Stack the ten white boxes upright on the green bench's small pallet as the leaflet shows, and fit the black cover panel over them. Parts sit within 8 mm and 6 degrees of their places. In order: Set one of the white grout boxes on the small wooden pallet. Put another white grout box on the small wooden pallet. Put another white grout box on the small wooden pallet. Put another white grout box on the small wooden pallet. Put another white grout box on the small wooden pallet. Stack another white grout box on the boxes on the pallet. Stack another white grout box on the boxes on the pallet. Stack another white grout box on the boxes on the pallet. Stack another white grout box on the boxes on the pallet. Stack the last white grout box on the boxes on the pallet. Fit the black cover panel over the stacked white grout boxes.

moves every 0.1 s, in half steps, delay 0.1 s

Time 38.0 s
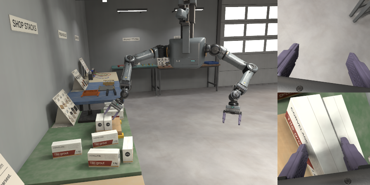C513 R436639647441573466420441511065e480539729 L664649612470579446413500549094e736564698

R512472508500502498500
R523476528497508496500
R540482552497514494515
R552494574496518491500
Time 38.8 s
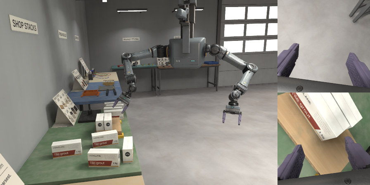C513 R453634670441576473420450532080e472534745 L664649612470579446413500549094e736564698

R540506598490528490500
R533508604488530490500
R527508603488530492500
R519506604488530492500
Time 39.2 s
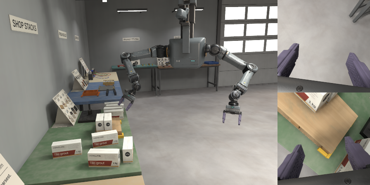C513 R462635693442579479426459553080e470533758 L664649612470579446413500549094e736564698

R511506604486530492500
R499506606486530492500
R491506605487530494500
R483506605485532495500
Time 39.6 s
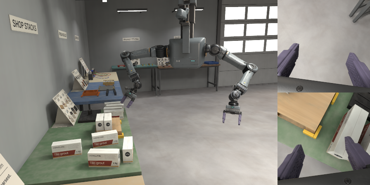C513 R463636719442580485441471575080e470529781 L664649612470579446413500549094e736564698

R476506602485530495500
R465504600485530497500
R459504597486530499500e527468578
R452502592486528501500
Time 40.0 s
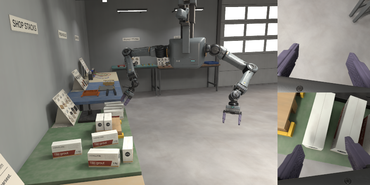C513 R457637739441580489457481588080e473524795 L664649612470579446413500549094e736564698

R447502589484528501500
R441504588486526501500
R436504583486526503500
R435506577488524502500e515492526
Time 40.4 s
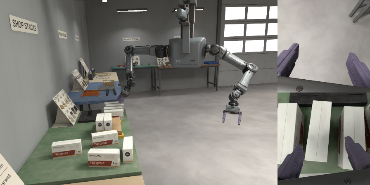C513 R444638759439579493477491597080e478517808 L664649612470579446413500549094e736564698

R439510568490522502500
R449518554491518504500
R461524542494514503500e488504480
R476522523496508501500e485504472
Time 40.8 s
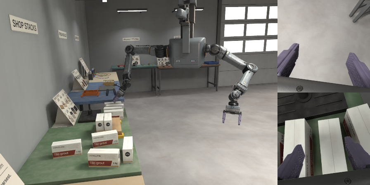C513 R432641773436577497493499600080e480516811 L664649612470579446413500549094e736564698

R490520510e485506472
R497512505
hold
hold
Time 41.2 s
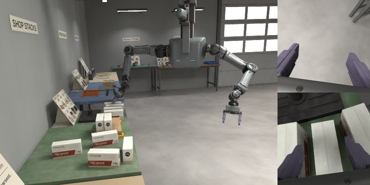C513 R429644775436577497495500600080e477517806 L664649612470579446413500549094e736564698

hold
R500500498
hold
hold
R500500498
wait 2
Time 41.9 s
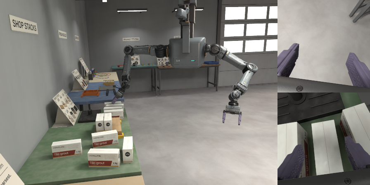C513 R429644775436577497495500600080e477517806 L664649612470579446413500549094e736564698

hold
R498518502500502500500
R499538504
R498550502
R500556502
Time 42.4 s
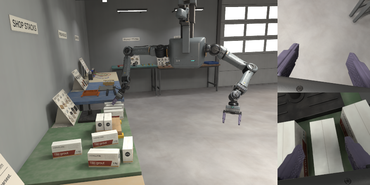C513 R429649775436577498496500600080e475520802 L664649612470579446413500549094e736564698

R500546500
R500532500500500500469
R500518502
R500510500
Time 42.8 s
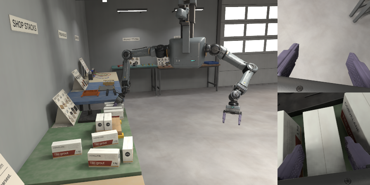C513 R429659775436577497496500600080e472528793 L664649612470579446413500549094e736564698

R500506500
hold
hold
hold
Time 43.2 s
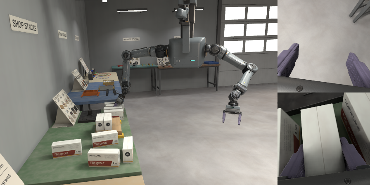C513 R429660775436577498496500600062e472529792 L664649612470579446413500549094e736564698

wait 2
R502486500
R502468500
R496440501e512452545 Le500500502
R494412501e521434559
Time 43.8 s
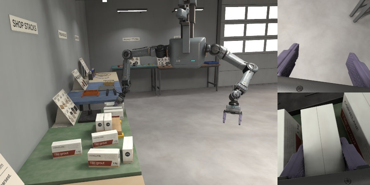C513 R430656775437577498496500600062e473526794 L665649612470579446413500549094e736564698

R495396497e530422566
R498394488498498502500e536430565
R503398471500490502500e539438558
R505402450498484500500e537448546
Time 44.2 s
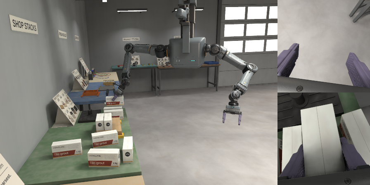C513 R430635774436577497494499600062e479511808 L664649612470579446413500549094e736564698

R509418427498476500500e525466528
R510434413500470502500e515480516
R516452401498466502500e502498500
R518464397498464500500e494506491
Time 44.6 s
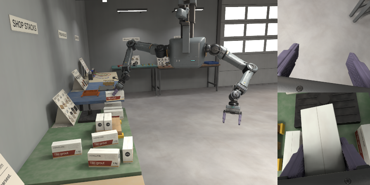C513 R433619757438577484475499597062e484503814 L664649612470579446413500549094e736564698

R518474397500464500500e487514482
R518482397500464500500e484520481
R518488397498464500500
R520492399498464500500
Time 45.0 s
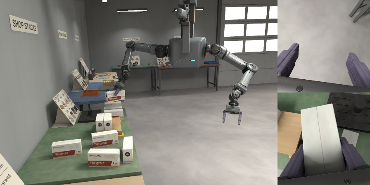C513 R437616734445577468448499586062e482506811 L664649612470579446413500549094e736564698

R520492401500464500500
R520494401500464500500
R520494401500464500500
R520494401500464500500
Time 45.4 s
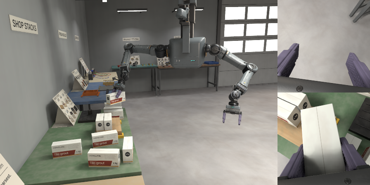C513 R442616712457577454426499568062e477512804 L664649612470579446413500549094e736564698

R520492401500466500500
R521492403500466500500
R521492403498464500500
R521492403498464500500
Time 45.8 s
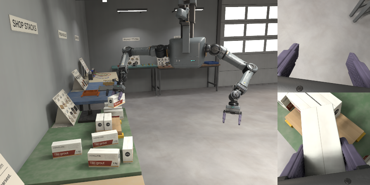C513 R447616689471577444411499545062e472519794 L664649612470579446413500549094e736564698

R521492403500466500500
R521492403500466500500
R521494403500464500500
R521500403500464500500e497536417
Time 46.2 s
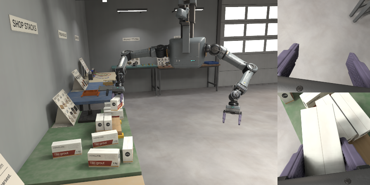C513 R452616667488577438402500518062e469528780 L664649612470579446413500549094e736564698

R521512405498466500500e502534412
R520528411498468502500e507534407
R515552436500476502500e513538418
R509566458500486500500e516540434
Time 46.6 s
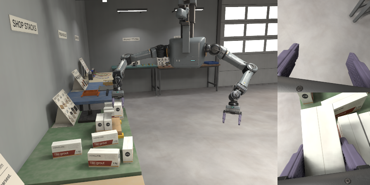C513 R457622647505577436400500492062e470537760 L664649612470579446413500549094e736564698

R501570484502494500500e516536456
R498558498e512528475
R495538505e506518487
R497522505e503512493
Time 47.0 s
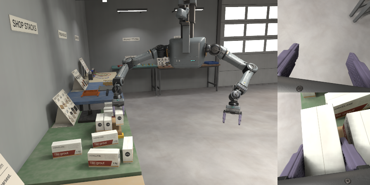C513 R458637643508577437401500487062e474545749 L664649612470579446413500549094e736564698

R496508503e502506500
hold
hold
R496494501
hold
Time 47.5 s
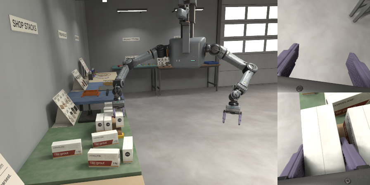C513 R458640643508577437401500487062e475547748 L664649612470579446413500549094e736564698

hold
R496492501
hold
R496492499
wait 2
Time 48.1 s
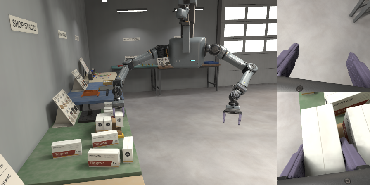C513 R457639643508577437401500487062e475547748 L664649612470579446413500549094e736564698

hold
R498502500
R498512500
R498518500
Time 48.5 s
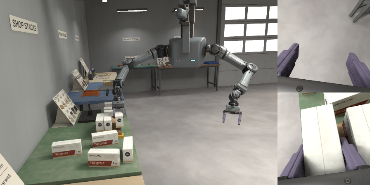C513 R457641643508577437401500487062e475547748 L664649612470579446413500549094e736564698

R496518501
R492516499
R491516498498498500514
R493510497498498500503
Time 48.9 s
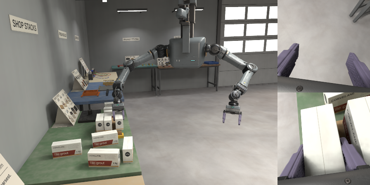C513 R456646643508577437401500487062e477550746 L664649612470579446413500549094e736564698

hold
hold
hold
R499504504
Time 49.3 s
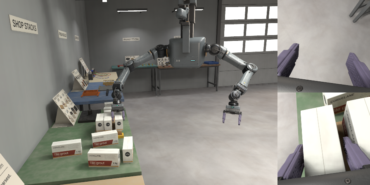C513 R456646642508577436401500487067e477551745 L664649612470579446413500549094e736564698

hold
hold
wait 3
R502502502
hold
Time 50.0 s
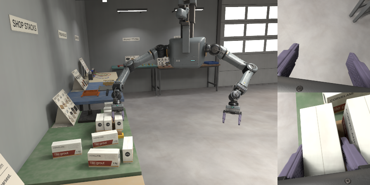C513 R456647643508577437401500487065e478551745 L664649612470579446413500549094e736564698

R502500502
hold
hold
R500484502515502503500
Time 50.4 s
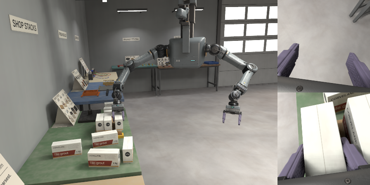C513 R456647643508577437401500487065e477551745 L664649612470579446413500549094e736564698

R499470506526504509500
R498458509522510518500
R499460516515514526500
R498476523511516528500
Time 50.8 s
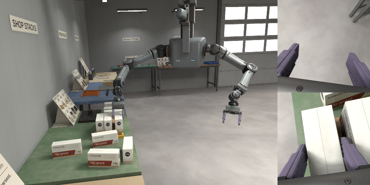C513 R456641644500585447401494490065e476546744 L664649611470579446413500549094e736564698

R497488519510516531500
R500498512510516533500
R500504510508516533500
R501508508506514533500
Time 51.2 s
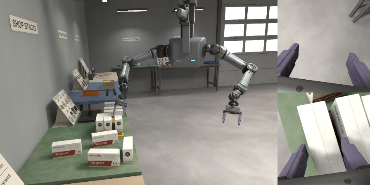C513 R455638649473586456404471501065e474543747 L664649612470579446413500549094e736564698

R501510506506514533500e513510469
R496510503504512534500
R489506498503512530500
R480506502501508518500
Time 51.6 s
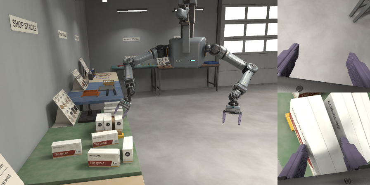C513 R455640650448577463415447509066e477546741 L664649612470579446413500549094e736564698

R471502499
R469500500
R477498496
R487498496
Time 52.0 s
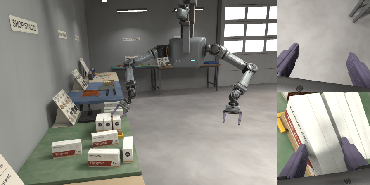C513 R451640650441573465420441511066e478547739 L664649612470579446413500549094e736564698

R494498499
hold
hold
R504492499500500502500
R514484497
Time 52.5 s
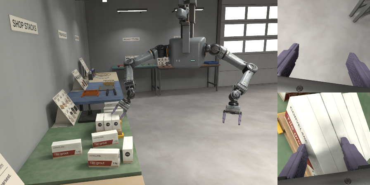C513 R450640649441573465420441511066e478547739 L664649612470579446413500549094e736564698

R512476498
R505468503500502498500
R496456521499508496500
R489450541497514492515
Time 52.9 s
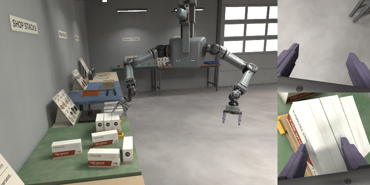C513 R452635649441573465420441512065e477545740 L664649612470579446413500549094e736564698

R483462564494522489500
R479478583492530487500
R478492589490532488500
R479500587490532488500
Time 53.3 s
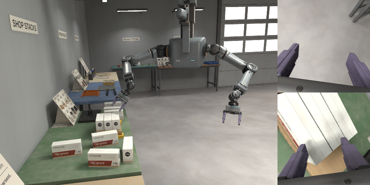C513 R449627663441576472419448528065e472541751 L664649612470579446413500549094e736564698

R479506587490532488500
R479506585488532490500
R479506585488532490500
R479506585486532490500
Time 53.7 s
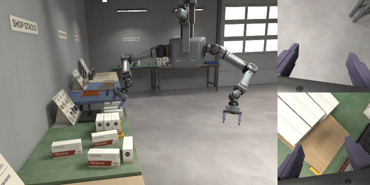C513 R444627682442579479425458551080e470537764 L664649612470579446413500549094e736564698

R479506585484532493500
R479506585487532494500
R479506583487532494500
R479506583485532495500
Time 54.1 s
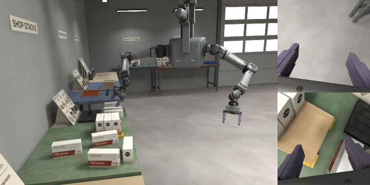C513 R440628702442580485439469573080e469532777 L664649612470579446413500549094e736564698

R479504583483532497500
R479504583484530499500
R479506583486530499500
R479506583486532499500
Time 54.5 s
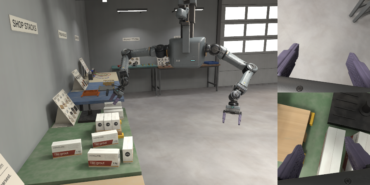C513 R435629720441580489458481589080e471524788 L664649612470579446413500549094e736564698

R480508581484532501500
R480514581484532503500
R480526577486530503500e506492521
R480536569488526502500
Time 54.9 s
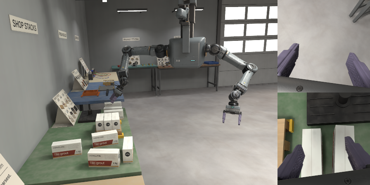C513 R430632739438579494481492598080e473518795 L664649612470579446413500549094e736564698

R487544551491520504500
R494548534494514503500
R497540515
R499526506
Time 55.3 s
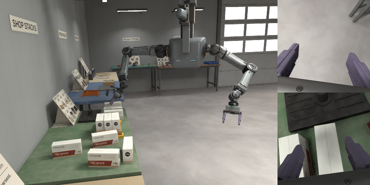C513 R427641750436577499498499600080e473521794 L664649612470579446413500549094e736564698

R500512502500500500500
hold
hold
hold
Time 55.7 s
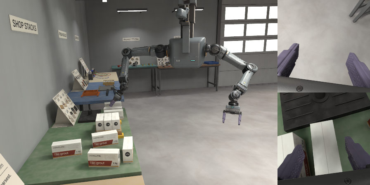C513 R427645751436577499498500600080e472523793 L664649612470579446413500549094e736564698

R498518500
R498538498
R500552498
R500556500
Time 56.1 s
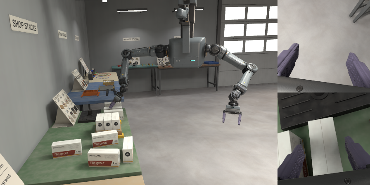C513 R426650751436577499498500600080e472526791 L664649612470579446413500549094e736564698

R500546500
R502530500500500500469
R502518500
R498510500
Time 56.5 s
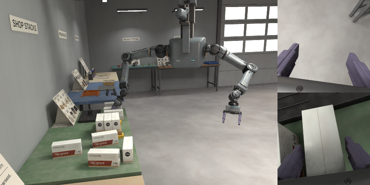C513 R427659751436577499498500600080e471533786 L664649612470579446413500549094e736564698

hold
R500500500
hold
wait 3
R500484500
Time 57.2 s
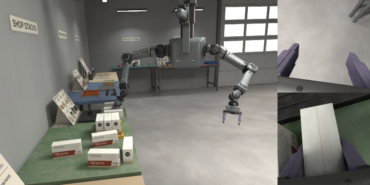C513 R426660751436577499498500600062e471534785 L664649612470579446413500549094e736564698

R500466498
R495440495
R494416491
R497402482
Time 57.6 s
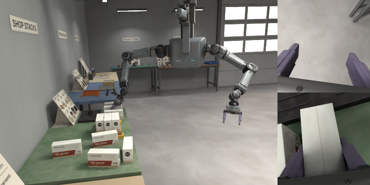C513 R427654751436577499498500600062e471530788 L664649612470579446413500549094e736564698

R499400470498498500500
R497406452
R494414436500498502500
R493430418500496502500
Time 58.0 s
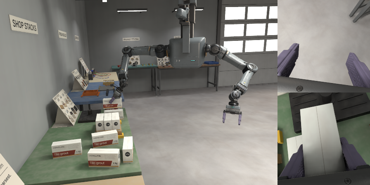C513 R427634745437577498497500600062e473519795 L664649612470579446413500549094e736564698

R495446405498496500500
R495462397498496500500
R495476395498494502500
R497490395500494502500
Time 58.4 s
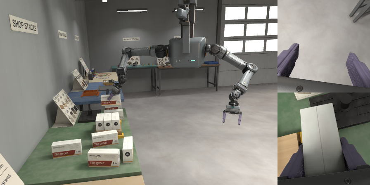C513 R426623725437577496494500600062e471523789 L664649612470579446413500549094e736564698

R497498395500496500500
R497506395498496500500e497538417
R498514399498494500500
R497526407500494500500
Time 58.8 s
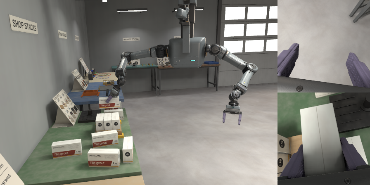C513 R426624702436577494491500600062e469533773 L664649612470579446413500549094e736564698

R498540425500496500500
R500546447
R500544469500498500500
R500534488
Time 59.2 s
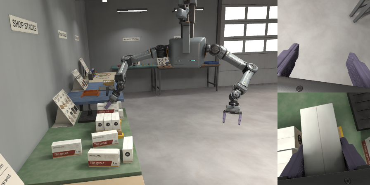C513 R425633685436577492488500599062e471541757 L664649612470579446413500549094e736564698

R498522498
R498508500
hold
hold
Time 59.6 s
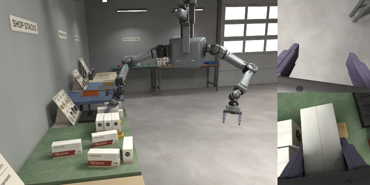C513 R425639683436577492487500599062e473544754 L664649612470579446413500549094e736564698

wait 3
R498492498
R495492497
hold
hold
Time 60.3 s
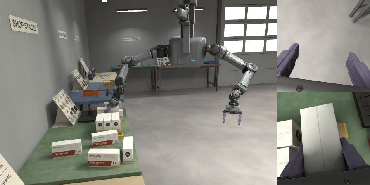C513 R425639683437577492487500599062e473544754 L664649612470579446413500549094e736564698

hold
R500504498
R500512498
R500518500
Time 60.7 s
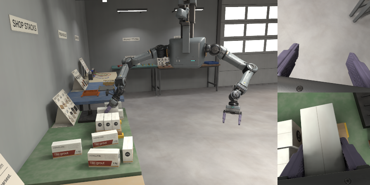C513 R425641683436577492487500599062e473545754 L664649612470579446413500549094e736564698

R500520498
R501516494
R499516492500500498514
R499508492500500498503
